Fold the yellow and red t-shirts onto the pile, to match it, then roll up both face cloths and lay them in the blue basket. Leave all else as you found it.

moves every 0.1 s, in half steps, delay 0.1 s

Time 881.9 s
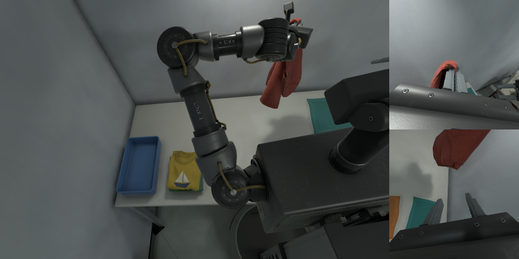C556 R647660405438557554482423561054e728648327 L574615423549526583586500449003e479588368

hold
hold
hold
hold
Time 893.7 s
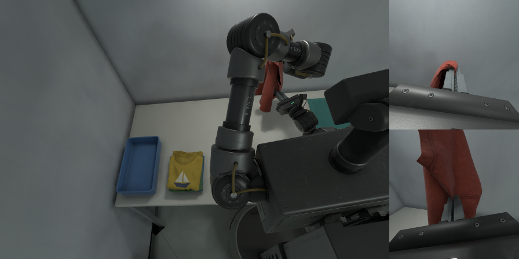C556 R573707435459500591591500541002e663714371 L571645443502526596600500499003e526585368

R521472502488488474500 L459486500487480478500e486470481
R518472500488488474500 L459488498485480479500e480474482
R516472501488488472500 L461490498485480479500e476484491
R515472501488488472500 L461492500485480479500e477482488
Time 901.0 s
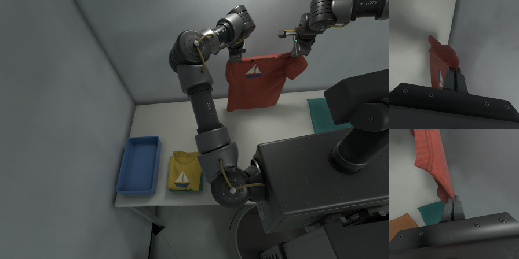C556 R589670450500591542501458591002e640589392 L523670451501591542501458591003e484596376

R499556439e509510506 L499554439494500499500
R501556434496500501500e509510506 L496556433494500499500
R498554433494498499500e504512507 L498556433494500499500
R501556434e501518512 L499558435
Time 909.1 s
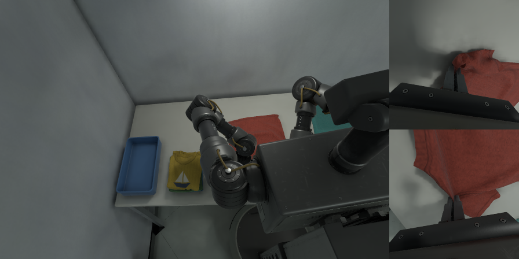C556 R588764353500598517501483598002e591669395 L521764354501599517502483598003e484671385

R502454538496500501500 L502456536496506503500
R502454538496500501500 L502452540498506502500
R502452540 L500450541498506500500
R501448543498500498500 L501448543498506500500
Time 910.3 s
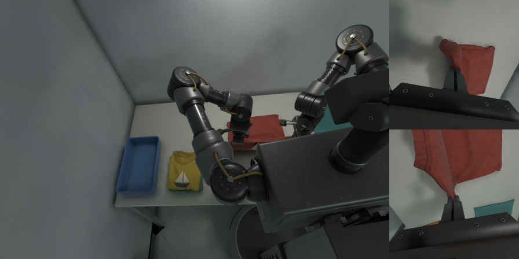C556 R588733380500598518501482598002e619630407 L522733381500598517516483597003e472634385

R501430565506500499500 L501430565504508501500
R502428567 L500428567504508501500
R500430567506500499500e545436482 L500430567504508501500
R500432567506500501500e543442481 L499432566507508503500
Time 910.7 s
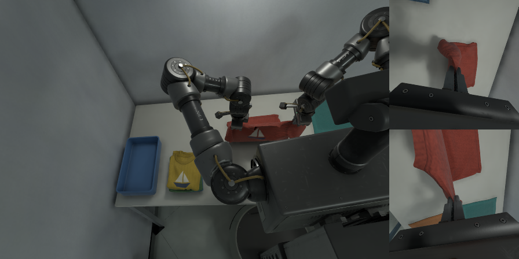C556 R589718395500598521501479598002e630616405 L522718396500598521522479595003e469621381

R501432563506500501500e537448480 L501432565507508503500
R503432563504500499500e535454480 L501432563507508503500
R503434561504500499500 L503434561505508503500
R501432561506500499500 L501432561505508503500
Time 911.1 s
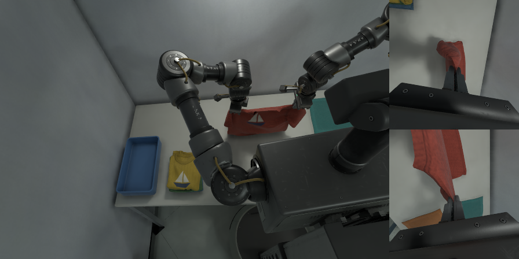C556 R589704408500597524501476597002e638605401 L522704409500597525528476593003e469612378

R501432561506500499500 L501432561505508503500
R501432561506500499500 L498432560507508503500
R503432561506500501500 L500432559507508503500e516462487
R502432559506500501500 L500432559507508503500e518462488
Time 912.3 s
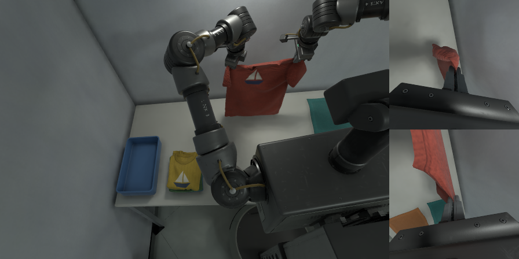C556 R589668442500594535501465594002e642589391 L523668443500594535544468584003e480595374

R502462549508500498500 L500460549507506503500
R502464547506500499500 L500464547507506503500
R500466547506500499500 L500466547507506503500
R501468545508500500500 L499470545507506503500
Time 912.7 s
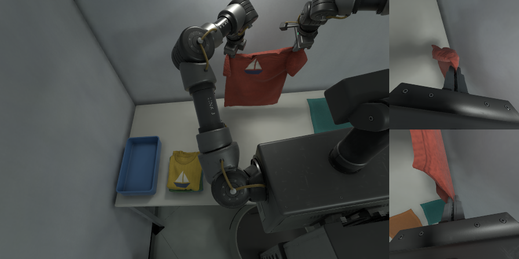C556 R589661452501592538501462592002e639588391 L523660453500592539548466581003e487593375

R500472541508500500500 L500472541507506503500
R501482526 L501484526
hold
L500498500502500500500
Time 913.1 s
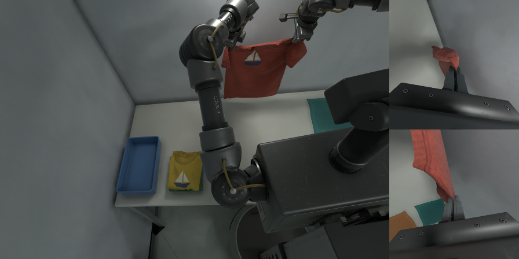C556 R589656459500591542501458591002e636587390 L523656460501591542551464578003e492593376

hold
hold
hold
hold
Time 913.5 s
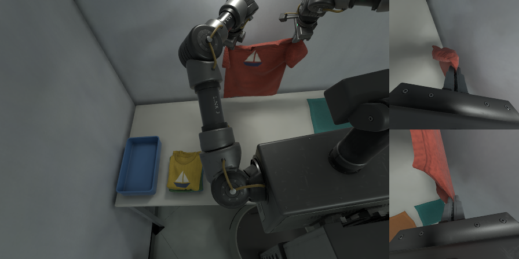C556 R589656459500591542501458591002e636587390 L523656459501591542551463578003e492593376

hold
L502502500
hold
hold
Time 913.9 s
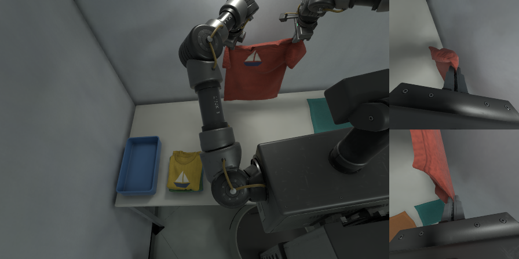C556 R589656459500591542501458591002e636587390 L523656460501591542551463578003e492593376

hold
hold
hold
R500500500502500500500
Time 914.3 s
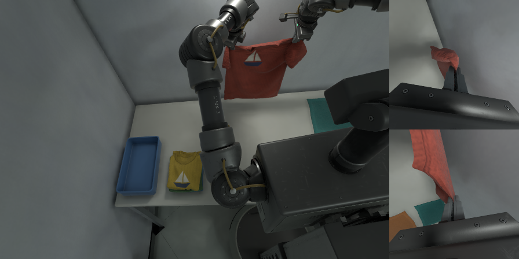C556 R589656459500591542501458591002e636587390 L523656460501591542551463578003e492593376

hold
hold
hold
hold
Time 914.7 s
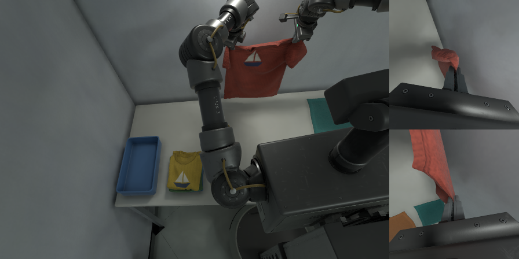C556 R589656459500591542501458591002e636587390 L523656460501591542551463578003e492593376

hold
hold
hold
hold
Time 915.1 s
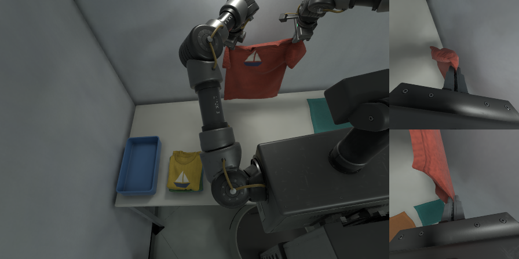C556 R589656459500591542501458591002e636587390 L523656460501591542551463578003e492593376

hold
hold
hold
hold
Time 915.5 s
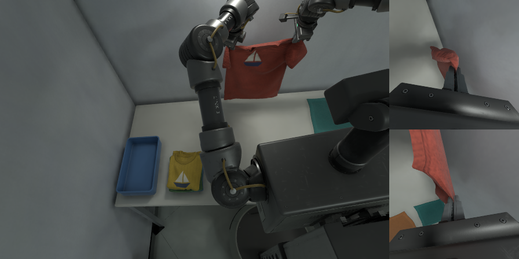C556 R589656459500591542501458591002e636587390 L523656460501591542551463578003e492593376

hold
hold
hold
hold
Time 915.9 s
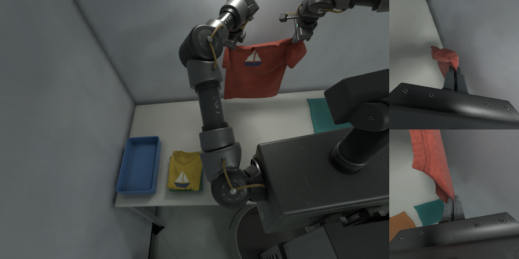C556 R589656459500591542501458591002e636587390 L523656460501591542551463578003e492593376

hold
R500524431492500500500 L498524431492500502500
R497548362485500499500 L495550362486500503500
R496576309480500500500 L493576309480500502500
R495612280469500500500e537524513 L495612280469498498500e404526481
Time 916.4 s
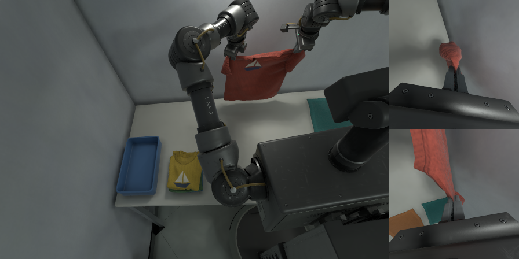C556 R589663443500593537501463593002e641587390 L523663444500593537551468580003e484592373

R498654267461500500500e510544529 L494652268461494498500e422552500
R500708275459500498500e473586557 L494708276459488498500e447594530
R501740300463500500500e435640581 L495740303465484499500e477636558
R500754324473500499500e397686585 L495754323475480497500e504672569
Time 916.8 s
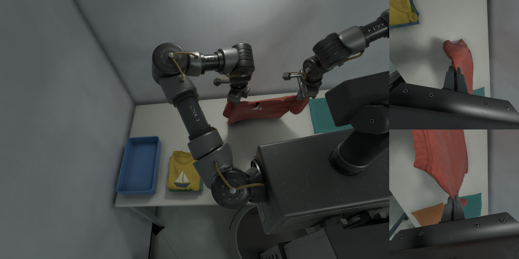C556 R588689404500598519501481598002e643595395 L522689405500598519547484587003e468602373

R499740341e370710562 L497740341487480497500e522692565
R497702362498500500500e359704528 L498700364499478496500e539686547
R498666376506500501500e358688495 L499664380505476497500e551674528
R498626402511500502500e373656471 L500624404510474498500e550646514
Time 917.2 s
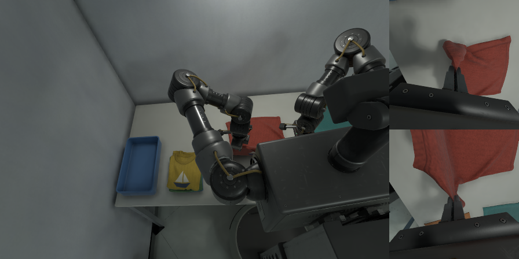C556 R588739371501600508501492600002e619633407 L522739371500600509532492594003e472637385

R500604420511500502500e391632458 L500602422510476498500e548628504
R500582443508500500500e419600456 L501580445507476496500e538600494
R501568457506500499500e443580461 L500568459505476497500e527580492
R500550469504500499500e463558469 L498550470505478497500
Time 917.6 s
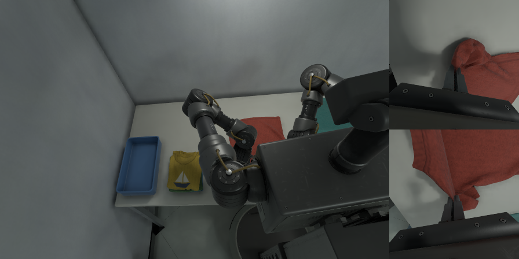C556 R588759356500599515501485599002e598661400 L522759357500599515516486598003e481663386

R499538476504500499500 L499538476505482497500
R499520486 L499520488
R501508496502500500500
hold
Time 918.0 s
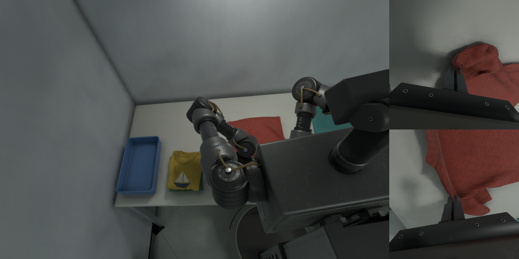C556 R588766352501599517501483598002e591670394 L521766353500598518505482598003e484673384

hold
hold
hold
L500498498500498500500
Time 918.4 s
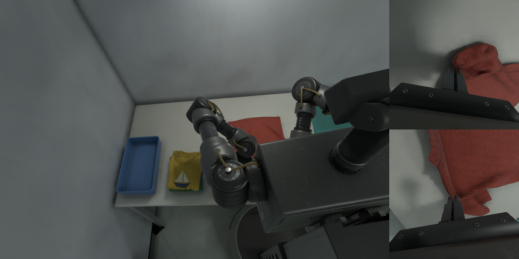C556 R588766352500598517501483598002e591670394 L521766353500598517506483598003e484673384

hold
hold
L498500502
hold
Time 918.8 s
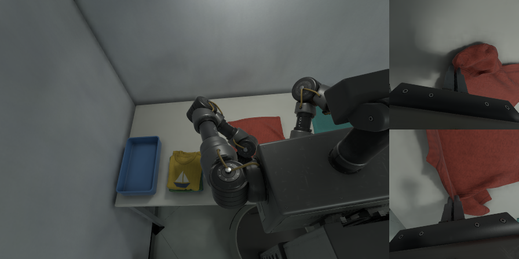C556 R588766352500598517501483598002e591670394 L521766353500598517505483598003e484673384

hold
hold
hold
hold
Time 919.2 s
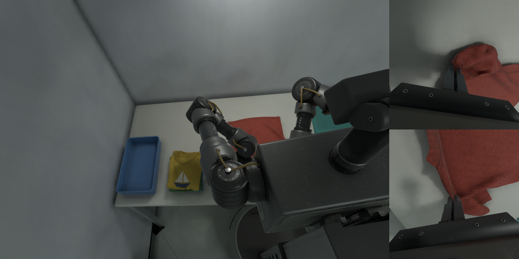C556 R588766352500598517501483598002e591670394 L521766353500598517505483598003e484673384

hold
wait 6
B497500500
B486500500
B472500500
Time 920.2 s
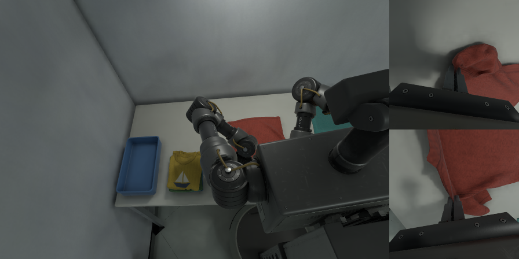C556 R588766352500598517501483598002e591670394 L521766353500598517505483598003e484673384

B463500500
B465500501
B478500501
hold
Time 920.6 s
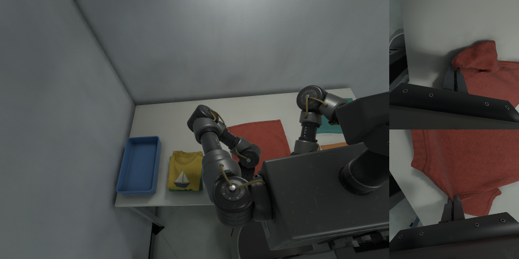C556 R590765338500598518501482598002e593670381 L523765339500598518505482598003e485673371

hold
R500502508
hold
hold
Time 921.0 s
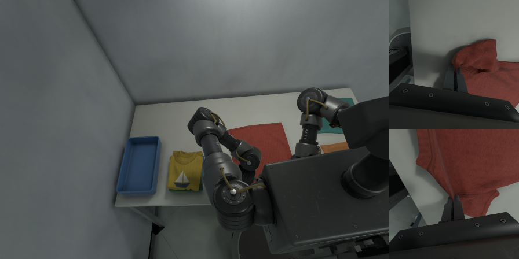C556 R590766338501599517501483599002e593670380 L523766339500599517505483598003e485673369

hold
hold
hold
L500500500
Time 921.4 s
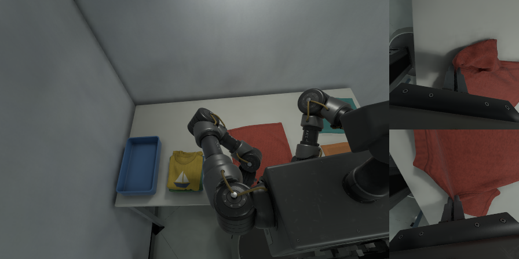C556 R590766337500598518501482598002e593670379 L523766338500598518505482598003e485673369

hold
hold
hold
hold
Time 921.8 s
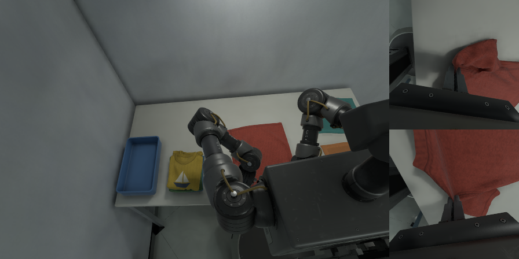C556 R590766337500598517501483598002e593670379 L523765338500598517505483598003e486673369

hold
hold
hold
R500502498500500500510 L500504498500500500505
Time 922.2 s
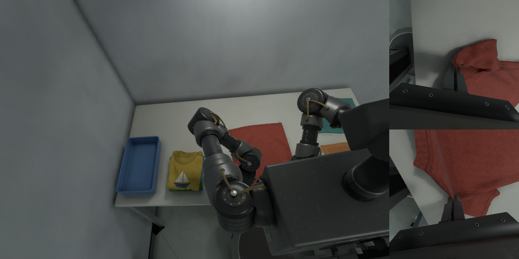C556 R590766337500598517501483598002e593670379 L523766338500598517505483598003e486673369

R499506496500500500512 L500506498500500500510
R501506496 L499506496
R501504494500500500506 L501502494500500500507
R500500492 L500500492
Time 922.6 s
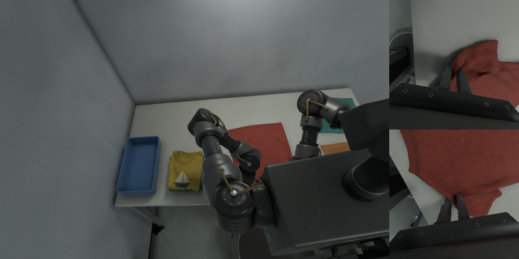C556 R590766337500598517501483598014e592671379 L523766337500598517505483598013e485674369

R500496490500500500507 L500496492500500500508
R500492492 L500494492
R499488494500500500503 L501488494500502500500
R500474498500504500500 L500478502496510501500
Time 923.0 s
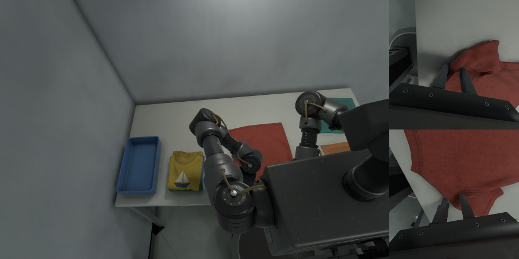C556 R590766335500598517501483598027e590671378 L523766336500598517505483598028e487674369

R500456502500510502503 L500464510490518502505
R502442508500514502500 L500454520489524504500
R500438510500514502500 L501450522489526504500
R501446512500520502500 L501454524492528502500
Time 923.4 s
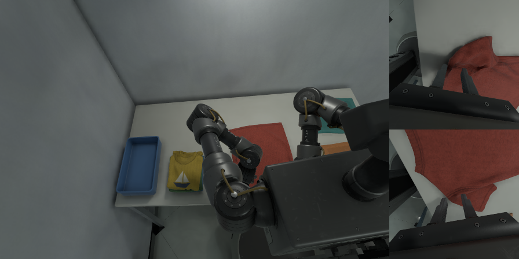C556 R590758335500598517507483598033e587664378 L523760337500599513515487598033e485667371

R499456515500530502500 L501458524494530501500
R495462517501534504500 L503464522498532500500
R495462524501536504500 L503464524500534500500
R496466528501534504500 L503464522500534500500
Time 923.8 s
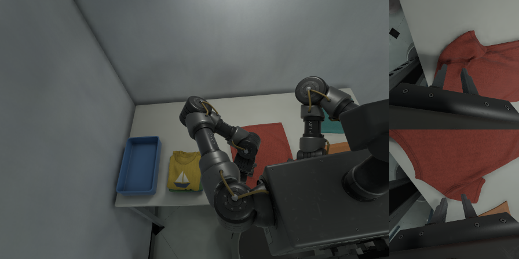C556 R590749338502598518525482595033e586653379 L523751342501600508535492593033e479657371

R494466530501536504500 L501464524498534500500
R493466534501534504500 L503464522498532500500
R490466539501536504500 L503466524500532500500
R487468544501536504500 L505466522500532500500
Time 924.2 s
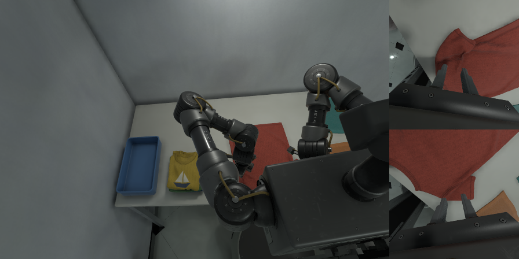C556 R588742344503598518547483587033e592643383 L524744347503600507555492583033e475649370

R486470548501534504500e546448517 L503468524500532500500e487460495
R484470552501534504500 L503466524498534500500
R485470554501534504500 L503468522498534500500
R481472557501536504500 L505470522500532500500
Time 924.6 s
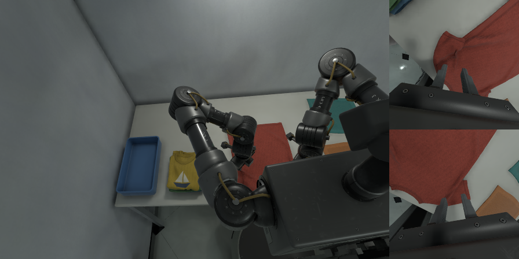C556 R586735353505598517567484573033e601633387 L524737351504600506573493568033e472642369

R481472563501536504500 L505470522500532500500
R479474566501534504500 L505470523500532500500
R478476570501534506500 L505472523500532500500
R477478574501534506500 L505474523500534500500
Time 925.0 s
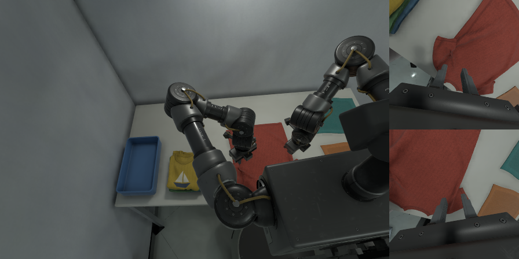C556 R582730365507598516583486554033e611626389 L525731356505600505586493550033e469636368

R476478579503536504500 L505474523498534500500
R473480583503536504500e514484499 L505476523498532502500
R471482584501534504500e508488498 L505476522500532502500
R470484588501534504500 L505478522500534500500
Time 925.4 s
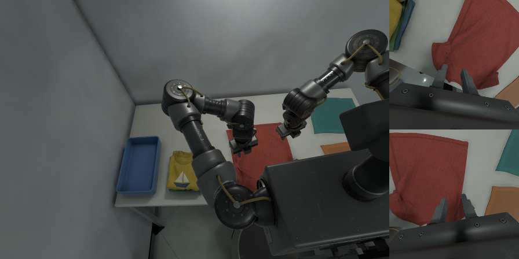C556 R577726381508599515594488532033e617623390 L526726360506600503595494529033e468631367

R470484592501534504500 L505480522500534500500
R467488597503536504500 L505482523498532500500
R466490601503534505500 L507484523498532500500
R465492604503534505500 L507484523500532500500
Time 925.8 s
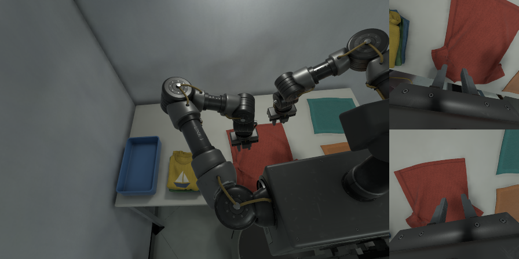C556 R571723399509599514599490509033e617623390 L527722365506600501600494507033e468628366

R465492607501534504500 L507486523500534500500
R463494608501536504500 L506488521500532500500e508482500
R463498604503532504500 L506490521498530500500
R474500573503522504500 L503494514500520500500
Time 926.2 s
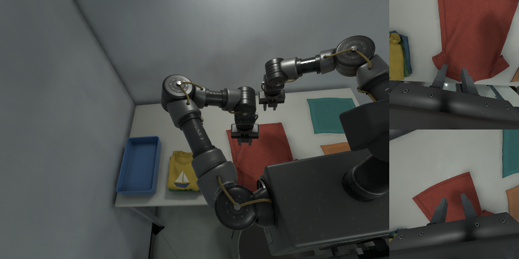C556 R564721420509599512599493485033e608627389 L529719369506600499599494484033e469626366

R488500531
hold
R502500498502500500500 L504498497500500500500
L502498500
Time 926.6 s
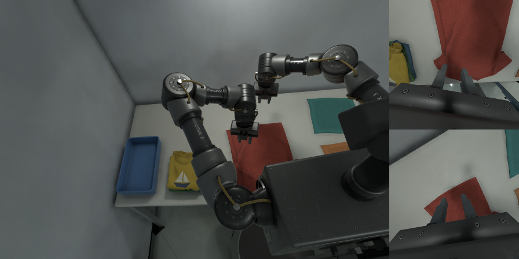C556 R560721429509599512597494476033e601631387 L529719371505600499597494476033e470624367

hold
hold
hold
R500498498
